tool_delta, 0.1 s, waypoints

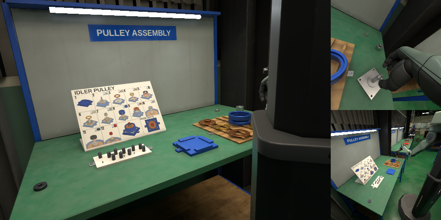R 550 239 1068, 0 100 4, 1 -4 100, 44, tips 19 24 149, 31 88 150, 8 88 150, -13 49 79. Base. Camera 352, -2 23 97, 100 7 0

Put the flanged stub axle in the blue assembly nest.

R499499533500500498501t500500500i500500500m500500500r500500499 B500500500
